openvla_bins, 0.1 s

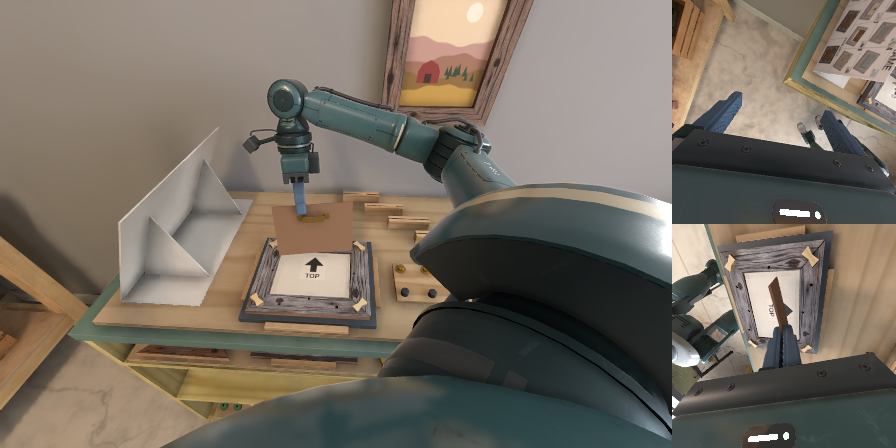R -75 -35 543, 3 88 48, -10 -48 87, 2. L -580 -12 174, -7 47 88, 98 -13 15, 110. Base. Head -45 42. Camera 523, 0 -74 -67

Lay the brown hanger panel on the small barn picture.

121 138 120 124 127 127 1 128 128 128 128 128 128 255 128 128 128 128 128
